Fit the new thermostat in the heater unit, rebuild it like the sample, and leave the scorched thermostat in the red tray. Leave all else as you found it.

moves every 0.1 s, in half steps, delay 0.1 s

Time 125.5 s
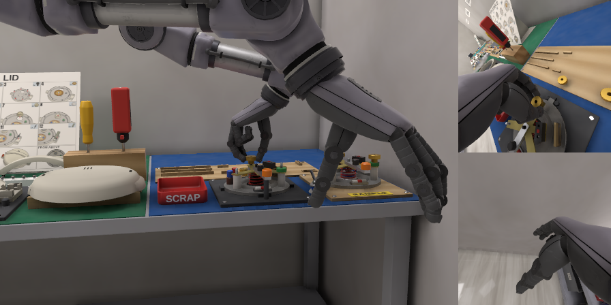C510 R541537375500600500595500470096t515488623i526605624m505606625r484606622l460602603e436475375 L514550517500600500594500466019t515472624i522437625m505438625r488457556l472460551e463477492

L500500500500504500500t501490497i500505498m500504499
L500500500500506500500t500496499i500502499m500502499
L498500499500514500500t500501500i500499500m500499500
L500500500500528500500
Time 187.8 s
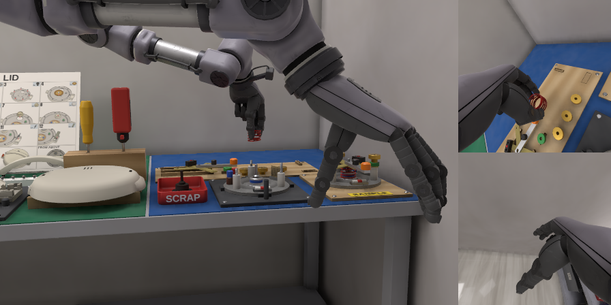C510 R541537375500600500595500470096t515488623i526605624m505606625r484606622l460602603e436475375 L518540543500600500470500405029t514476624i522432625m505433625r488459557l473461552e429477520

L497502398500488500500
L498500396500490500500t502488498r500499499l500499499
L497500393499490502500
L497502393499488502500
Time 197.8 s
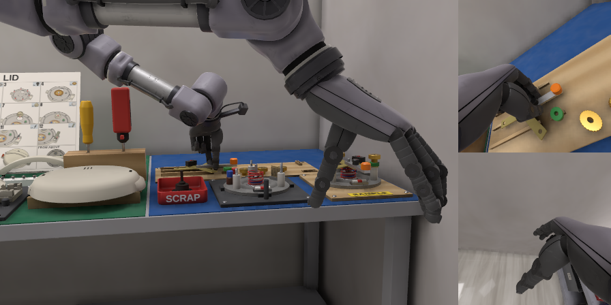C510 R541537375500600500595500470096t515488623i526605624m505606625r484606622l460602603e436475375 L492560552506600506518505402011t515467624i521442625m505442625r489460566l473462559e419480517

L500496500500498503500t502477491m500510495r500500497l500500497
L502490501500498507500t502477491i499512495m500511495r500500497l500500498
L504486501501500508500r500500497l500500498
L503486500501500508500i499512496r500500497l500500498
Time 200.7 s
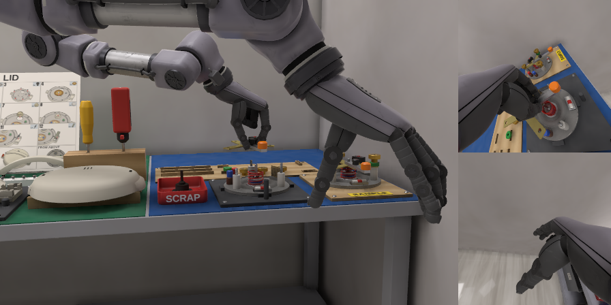C510 R541537375500600500595500470096t515488623i526605624m505606625r484606622l460602603e436475375 L516540497505600503404506472008t515465623i521442625m505442625r488457556l472460551e410485506

L514526468498524499500
L506530489
L500520500
hold
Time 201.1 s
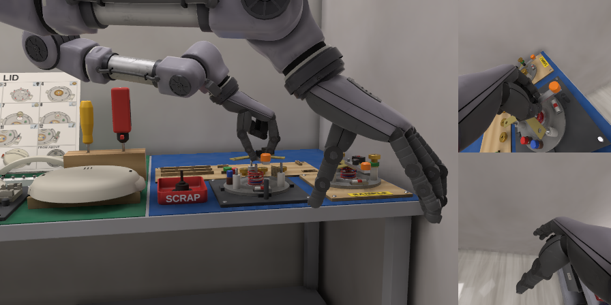C510 R540537375500600500595500470096t515488623i526605624m505606625r484606622l460602603e436475375 L518546493506600502402506483008t515465623i521442625m505442625r488457556l472460551e411486502

hold
L501504498
L503508500
L503508500
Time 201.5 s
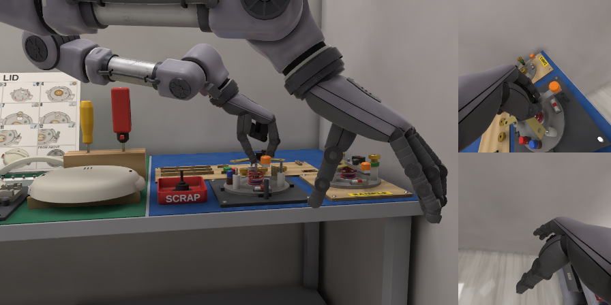C510 R540537375500600500595500470096t515488623i526605624m505606625r484606622l460602603e436475375 L518546493506600502402506483008t515465623i521442625m505442625r488457556l472460551e412486502

L500508500
L500508500
L500508500
L500504500500502500500
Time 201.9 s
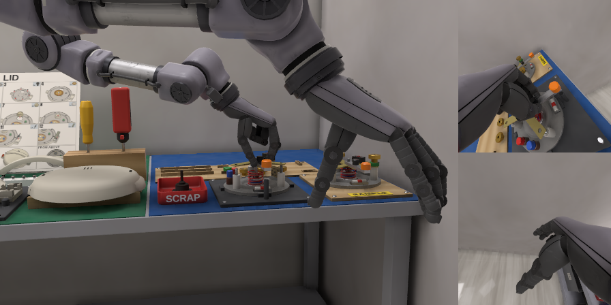C510 R541537375500600500595500470096t515488623i526605624m505606625r484606622l460602603e436475375 L518548493506600502402506483008t515465623i521442625m505442625r488457556l472460551e412487501

hold
hold
hold
L500504500
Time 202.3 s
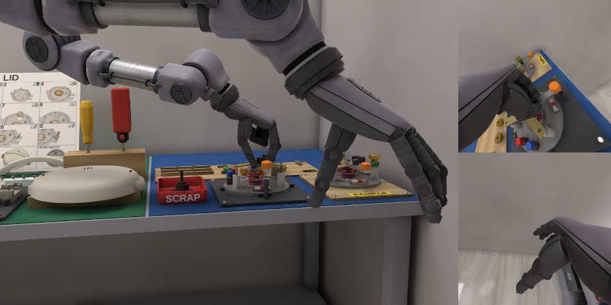C510 R541537375500600500595500470096t515488623i526605624m505606625r484606622l460602603e436475375 L518548493506600501402506483008t515465623i521442625m505442625r488457556l472460551e412487501

L500508500500498500500
L500510500
L500508500
L500506500t504479492i499513495m500512494
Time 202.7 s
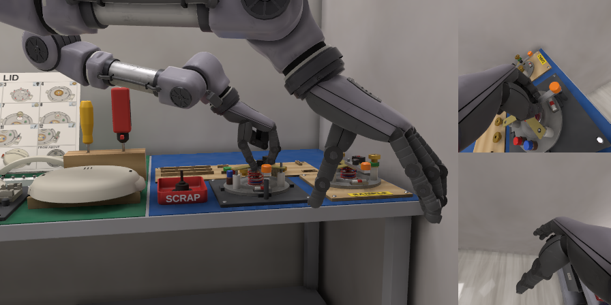C510 R541537375500600500595500470096t515488623i526605624m505606625r484606622l460602603e436475375 L518550493506600501402506483008t515465623i521441625m505442625r488457556l472460551e412487500

hold
hold
hold
L499500502
L499500504
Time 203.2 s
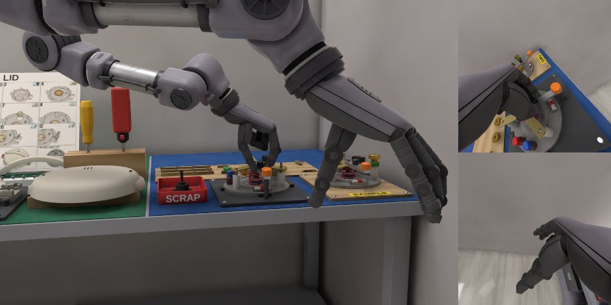C510 R541537375500600500595500470096t515488623i526605624m505606625r484606622l460602603e436475375 L518551493506600502402506483008t516465623i521442625m505442625r488457556l472460551e412487500

L498500503
L496500499
hold
L498500496
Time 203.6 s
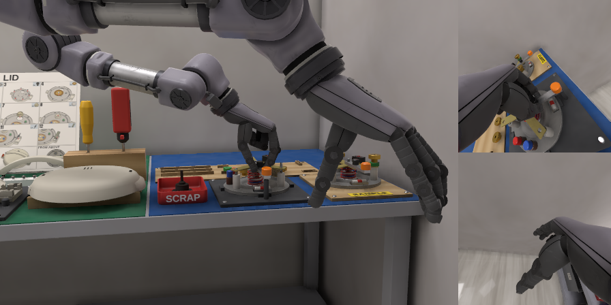C510 R541537375500600500595500470096t515488623i526605624m505606625r484606622l460602603e436475375 L518551493506600502402507483008t516465623i521442625m505442625r488457556l472460551e412487500

L501500496
hold
L503500500
L504500501
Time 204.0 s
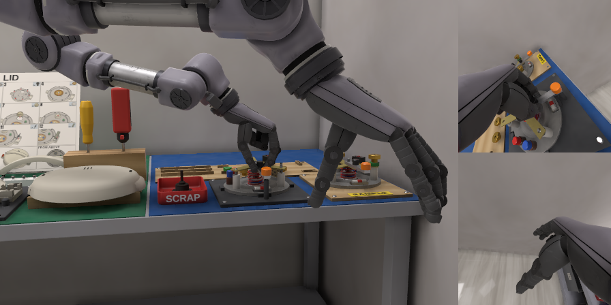C510 R541537375500600500595500470096t515488623i526605624m505606625r484606622l460602603e436475375 L518551493506600502402506483008t516465624i521442625m505442625r488457556l472460551e412487500

L503500502
L500500503
L498500503
hold
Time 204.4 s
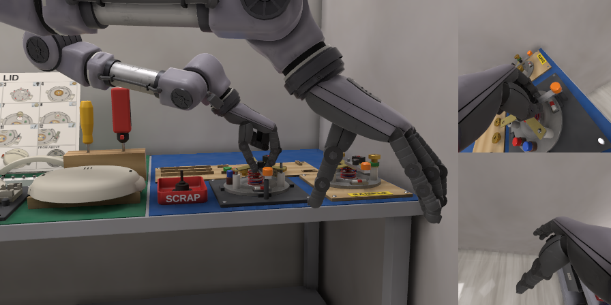C510 R541537375500600500595500470096t515488623i526605624m505606625r484606622l460602603e436475375 L518551493506600501402506483008t516465624i521442625m505442625r488457556l472460551e412487500

L497500500t502478492m500511495
L498500499
L500500497
hold
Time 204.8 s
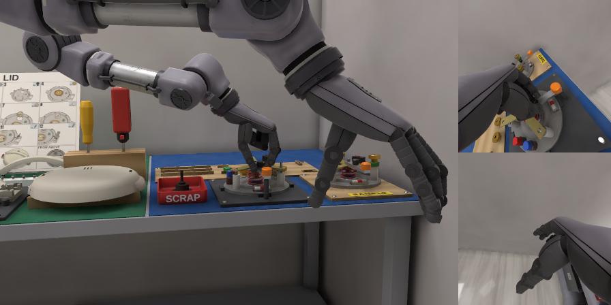C510 R541537375500600500595500470096t515488623i526605624m505606625r484606622l460602603e436475375 L518551493506600502402506483008t515465624i521442625m505442625r488457556l472460551e412487500

hold
hold
L498500503
L498500506
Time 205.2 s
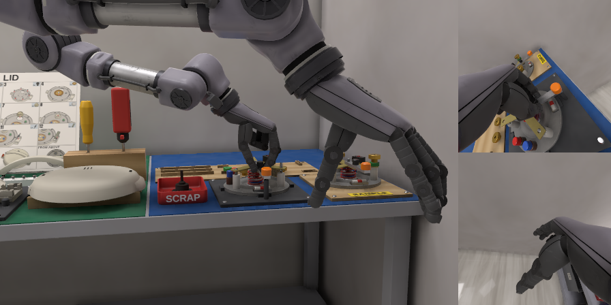C510 R541537375500600500595500470096t515488623i526605624m505606625r484606622l460602603e436475375 L518551493506600502402506483008t515465624i521442625m505442625r488457556l472460551e412487500

L498500503
L496500499
L495500496
L496502495
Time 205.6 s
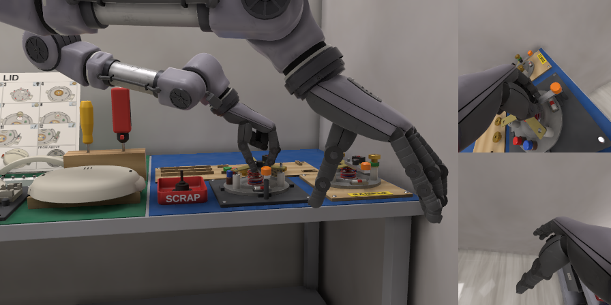C510 R541537375500600500595500470096t515488623i526605624m505606625r484606622l460602603e436475375 L518550494506600502402507483008t515465624i521442625m505442625r488457556l472460551e412487500

L501502496
L502502497
L504500498
L506500502
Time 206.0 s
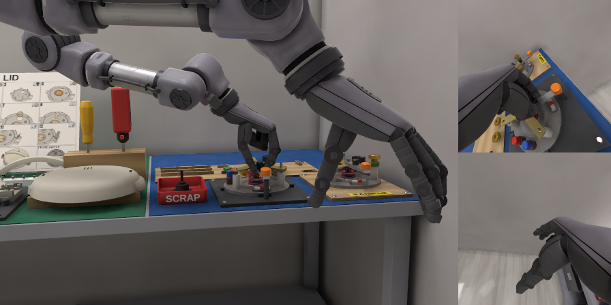C510 R541537375500600500595500470096t515488623i526605624m505606625r484606622l460602603e436475375 L518551493506600502402506483008t515465624i521442625m505442625r488457556l472460551e412487500

L505500504
L501498506
L498498506
L496498505
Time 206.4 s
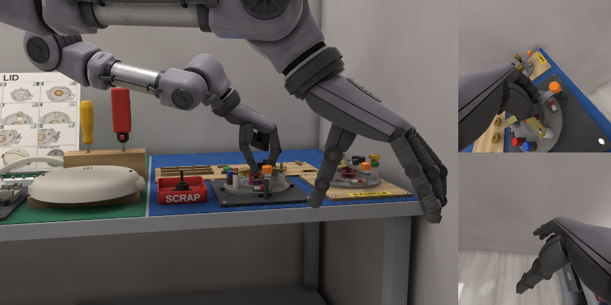C510 R540537374500600500595500470096t515488623i526605624m505606625r484606622l460602603e436475375 L518551494506600501402506483008t515465624i521442625m505442625r488457556l472460551e413487501

L497500498
L498500496
hold
hold
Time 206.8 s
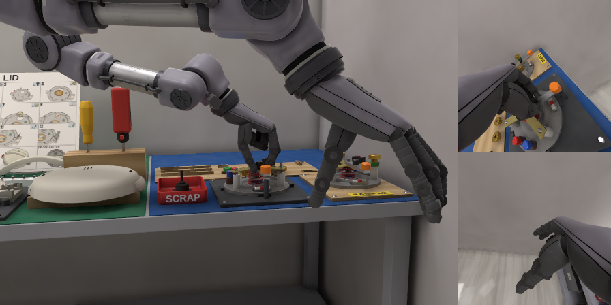C510 R541537375500600500595500470096t515488623i526605624m505606625r484606622l460602603e436475375 L518551493506600501402506483008t515465624i521442625m505442625r488457556l472460551e412487500

hold
L500502500
L500506500
L500510500
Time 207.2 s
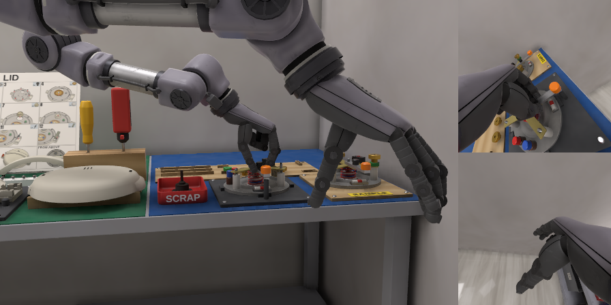C510 R541537375500600500595500470096t515488623i526605624m505606625r484606622l460602603e436475375 L518551493506600501402506483008t515465624i521442625m505442625r488457556l472460551e412487500

L500508500
L500504500
hold
hold
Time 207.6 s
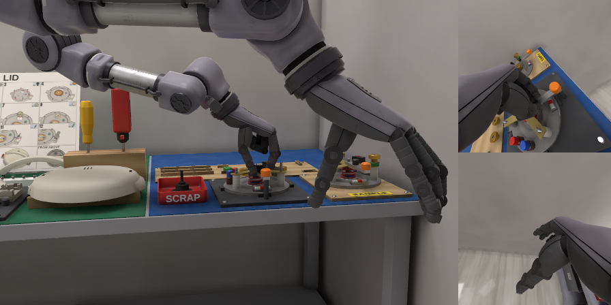C510 R541537375500600500595500470096t515488623i526605624m505606625r484606622l460602603e436475375 L518553493506600501402506483008t515465624i521442625m505442625r488457556l472460551e412487500

Lt501489496i500506498m500506497
Lt501500500i500501500m500501500
Lt500501500i500499500m500499500
hold
Lt500500499i500499500m500499500
Lt500501500i500499500m500499500
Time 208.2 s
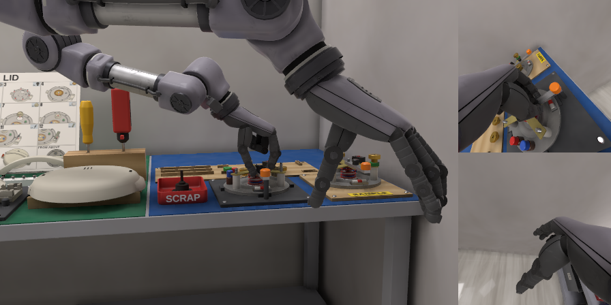C510 R541537375500600500595500470096t515488623i526605624m505606625r484606622l460602603e436475375 L518553493506600501402506483013t515468624i522440625m505440626r488457556l472460551e412487500

Lt500504500i500495500m500495500
Lt500508500i501492500m500491499r500502505l500501504
Lt500509500i501490500m500490500r500501505
Lt500506500r500501505l500501504
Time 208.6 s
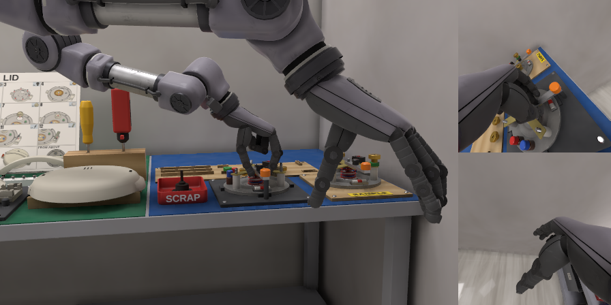C510 R541537375500600500595500470096t515488623i526605624m505606625r484606622l460602603e436475375 L518553493506600502402506483028t515475624i522432625m505432625r488459560l473461554e412487500

Lr500501505l500501504
Lr500501505l500501504
Ll500501503
hold
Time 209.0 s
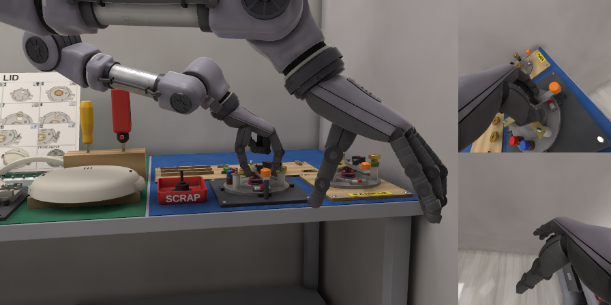C510 R541537375500600500595500470096t515488623i526605624m505606625r484606622l460602603e436475375 L518553493506600502402506483033t515478624i523429625m505429625r489460565l473462559e412487500

L500488500
L500466500
L502448514500492500500
L504440535499476502500
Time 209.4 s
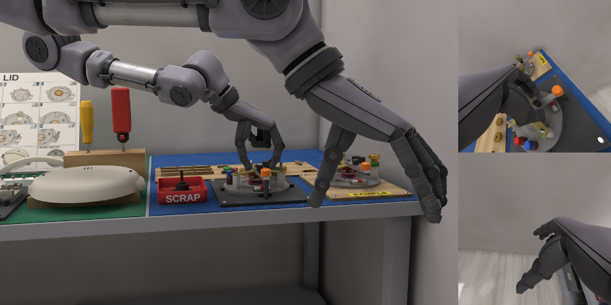C510 R540537374500600500595500470096t515488623i526605624m505606625r484606622l460602603e436475375 L518546494506600502402507480034t515478624i523429625m505429625r489460566l473462559e412486502

L508454563498460503500
L510476590498444503500
L514494605499434504500
L513500610499430504500
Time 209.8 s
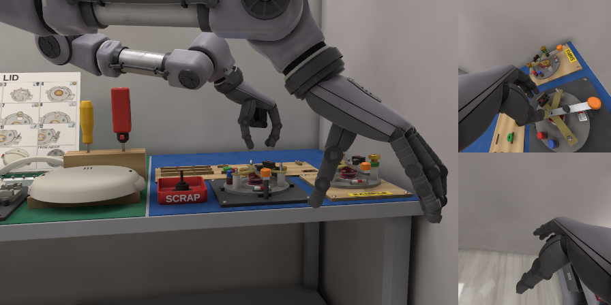C510 R540537375500600500595500470096t515488623i526605624m505606625r484606622l460602603e436475375 L520540512503600501417503445034t515478624i523429625m505429625r489460566l473462559e417482512

L513500610498430503500
L512502611498428503500
L511518596499438502500
L508548569499456502500
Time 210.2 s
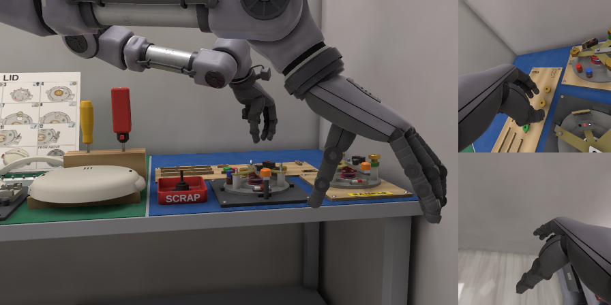C510 R541537375500600500595500470096t515488623i526605624m505606625r484606622l460602603e436475375 L522541535501600500453500412034t515478624i523429625m505429626r489460566l473462559e429479517

L503568540499472502500
L501566516
L499548502
L498524499
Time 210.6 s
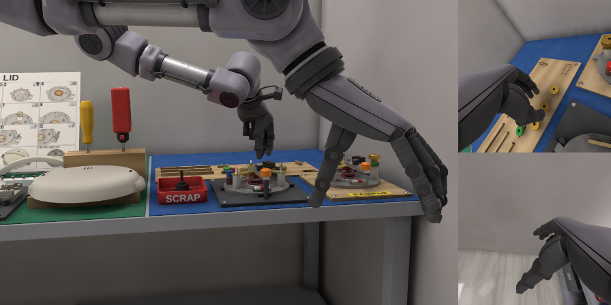C510 R540537375500600500595500470096t515488623i526605624m505606625r484606622l460602603e436475375 L523554540500600499465499406034t515478624i523429625m505429626r489460566l473462559e435481511

hold
hold
hold
L500518500
L502532501
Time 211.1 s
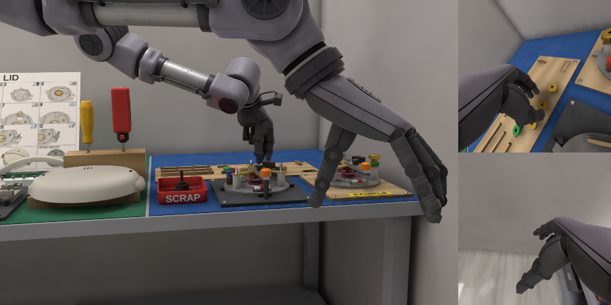C510 R541537375500600500595500470096t515488623i526605624m505606625r484606622l460602603e436475375 L523555540500600500465500406034t515478624i523429625m505429626r489460566l473462559e435482510

L501534498
L500526500
L500514500
hold
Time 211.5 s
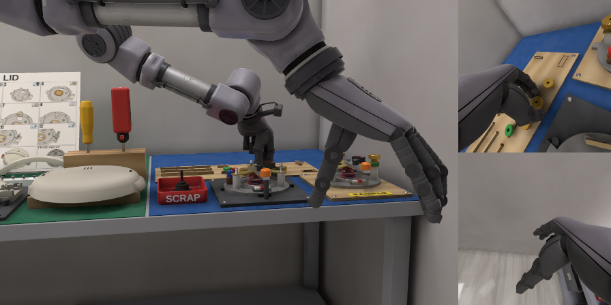C510 R540537375500600500595500470096t515488623i526605624m505606625r484606622l460602603e436475375 L523561540500600500465500406034t515478624i523429625m505429626r489460566l473462559e438482507

hold
hold
Lt500497500i500503500m500504500
Lt500496500i500504500m500505500
Lt500496500i500504500m500506500
